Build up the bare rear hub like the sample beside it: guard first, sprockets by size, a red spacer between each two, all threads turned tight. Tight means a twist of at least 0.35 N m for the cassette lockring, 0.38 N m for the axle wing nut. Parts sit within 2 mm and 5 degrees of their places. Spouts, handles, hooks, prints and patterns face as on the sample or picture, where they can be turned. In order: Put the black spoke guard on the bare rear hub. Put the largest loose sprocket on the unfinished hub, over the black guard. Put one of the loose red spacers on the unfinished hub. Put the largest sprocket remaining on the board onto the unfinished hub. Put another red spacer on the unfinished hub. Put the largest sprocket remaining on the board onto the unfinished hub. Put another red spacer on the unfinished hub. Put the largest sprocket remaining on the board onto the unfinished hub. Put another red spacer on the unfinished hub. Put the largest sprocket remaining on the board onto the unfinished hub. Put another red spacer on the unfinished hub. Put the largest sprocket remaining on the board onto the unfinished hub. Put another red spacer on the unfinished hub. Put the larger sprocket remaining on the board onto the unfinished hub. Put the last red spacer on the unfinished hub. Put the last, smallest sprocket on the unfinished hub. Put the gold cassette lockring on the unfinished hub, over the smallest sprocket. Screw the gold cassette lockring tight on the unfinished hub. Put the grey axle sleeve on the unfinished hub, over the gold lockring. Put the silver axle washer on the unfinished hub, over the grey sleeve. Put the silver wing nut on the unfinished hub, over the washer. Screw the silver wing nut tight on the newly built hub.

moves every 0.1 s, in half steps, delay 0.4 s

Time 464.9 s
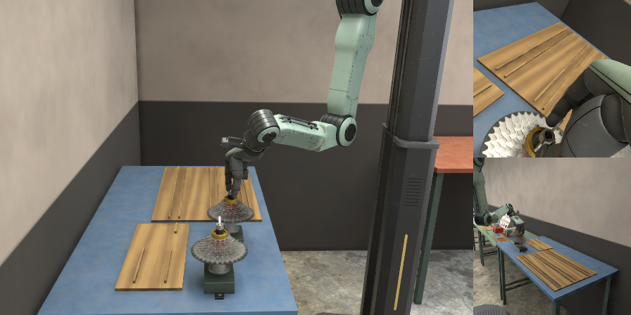C518 R501626563486599497474499597014t517533649i521580651m508552589r487548580e583585593

Ri500499500
Rt507504500
R496500498498502502500t507504500
R498500500499512510500
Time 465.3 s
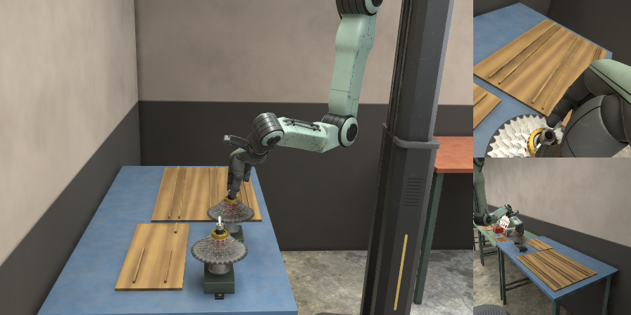C518 R501627563476597497485499599013t518533649i520579650m508552589r487548580e585585594

R500500500498520516500i500499499
R500500500497514512500t508505499
hold
hold
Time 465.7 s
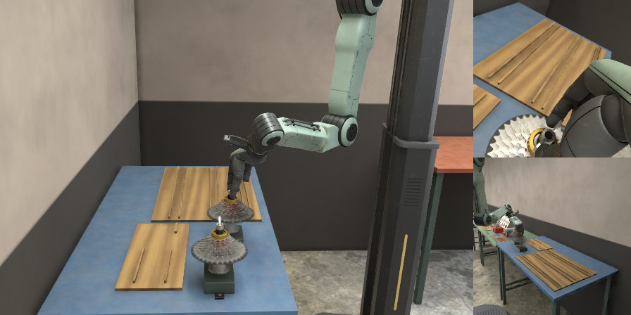C518 R501627563475597497486499599013t518533649i520578650m508552589r487548580e585585594

R496498500500498498500t507503499i499501500
R494498501501492492500t507500499i498505500
R494498501501486488500t507495499i498509500
R494498501501482486500t506490499i498513500
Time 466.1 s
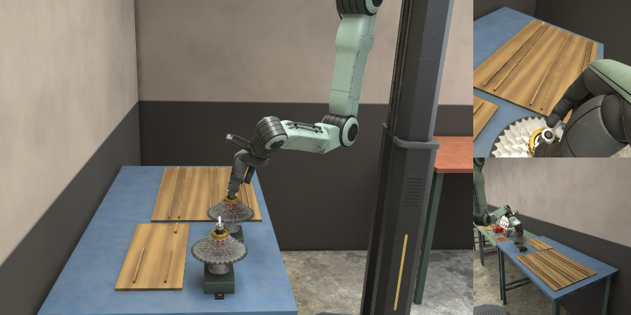C518 R501627563467594499495499600012t519533649i521578649m508552589r487548580e585585594

R494500501500480484500t505485500i499511500
R494500501502478480500t503482500i500510500
R494500501504476478500t499485500i500507500
R496500498506474479500t495495500
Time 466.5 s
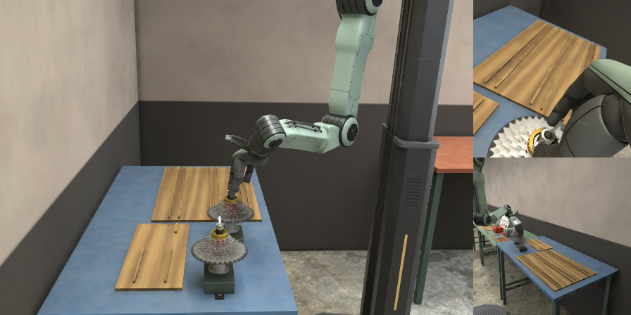C518 R501626563472596498490499599016t521532648i520582650m508552589r487548580e585585594

R496500498508468481500t494501500i500502500
R498500500509448485500
R498500500505426491500
R500500500502420496500
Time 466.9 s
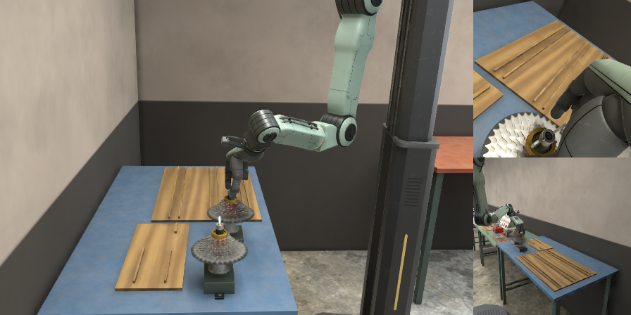C518 R500626563487599497473500596042t526513648i519596650m508552589r487548580e583585593

R502498502500422500500
R502498500500424502500
R500500500500430502500
R500500500498436502500
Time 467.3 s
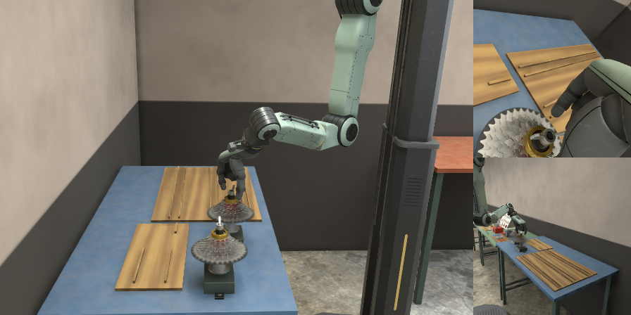C518 R500627563500600500437500578042t520514648i519598650m508552589r487548580e587586597

R500500500498442500500
R502500500498444500500
R500500500498446502500
R500500500498446502500
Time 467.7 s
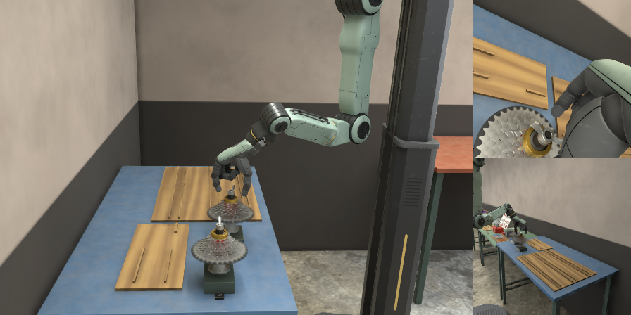C518 R500626563500600501405500531042t520514648i519598650m508552589r487548580e599586606

R500498500498448500500
R500500500500448500500
R500500500500446500500
R500500502500446500500
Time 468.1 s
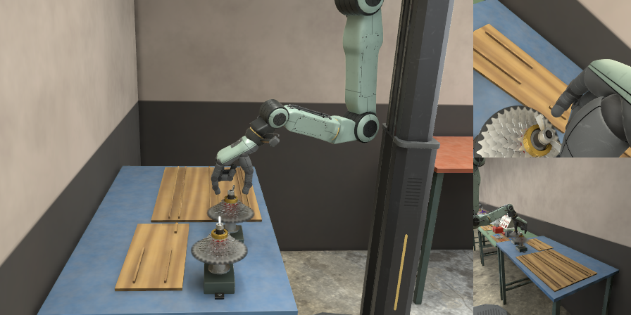C518 R500627563500600501402500482042t520514648i519598650m508552589r487548580e606585608

R500500502500446500500
R500500500500444498500
R498500500500438498500
R498502500500430500500
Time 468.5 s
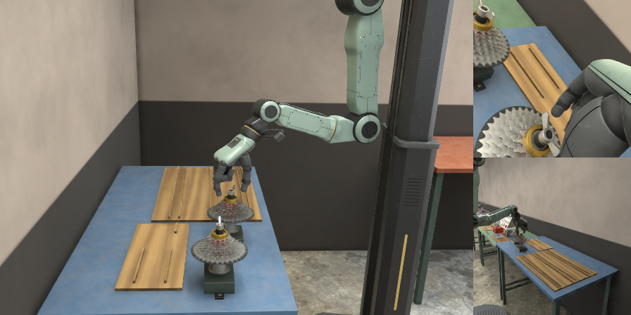C518 R500626563499600500414500448042t520514648i519598650m508552589r487548580e605585605

R500500500502426498500
R500500500502418498500
R500500500502414498500
R500500500500434498500
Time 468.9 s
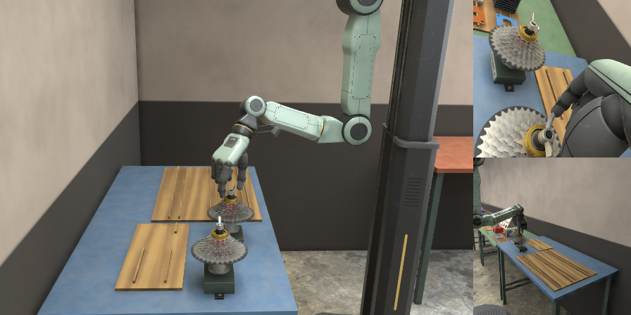C518 R500626563499600500445500416042t520514648i519598650m508552589r487548580e597586602

R500500500500462498500
R500500500502484498500
hold
R502500502
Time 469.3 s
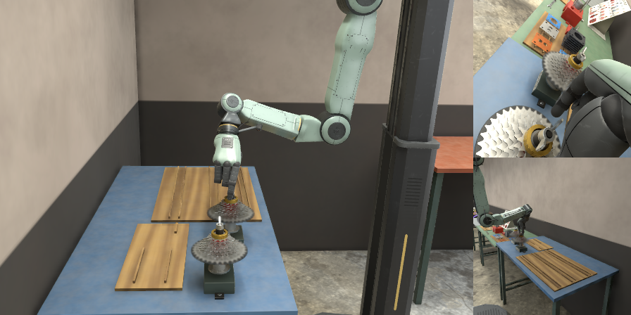C518 R500626563499600500504500400042t520514648i519598650m508552589r487548580e579585601

hold
hold
hold
Rt500504500i500497500
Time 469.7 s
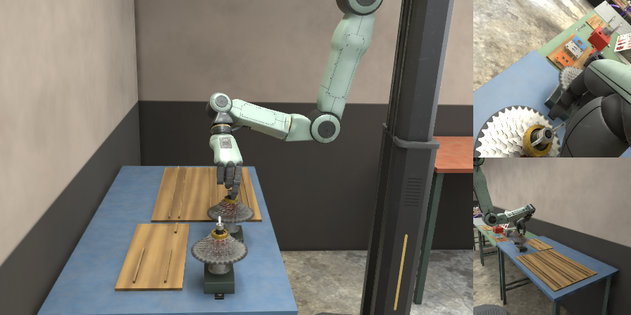C518 R500626563500600500521500402042t520514648i519598650m508552589r487548580e573584600

R500500498t500507500i500493500
Rt500510500i500490500
Rt500511500i501489500
Rt500510500i501489500
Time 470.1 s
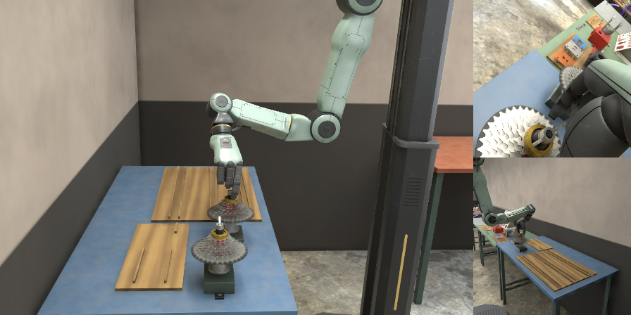C518 R500626563500600500521500402042t520514648i519598650m508552589r487548580e573584600

Rt500509500i501490500
Rt500508500i500496500
Rt500501500i500497500
Rt500502500
